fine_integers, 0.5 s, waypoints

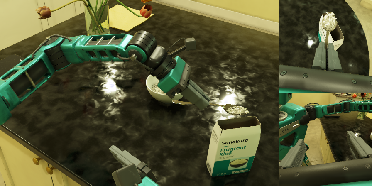R 339 -60 306, -48 85 -24, 80 53 28, 94. L 615 220 206, 71 -32 -63, -42 -91 -1, 8. Camera 362 -390 716, 12 79 -60, 99 -15 0
33864,-6004,30639,-7141,-17847,-9420,9400,61461,21984,20558,26236,-5795,12505,753

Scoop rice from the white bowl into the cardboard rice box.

33857,-5998,30640,-7139,-17847,-9419,9400,61601,21570,20655,27753,-7783,12731,0
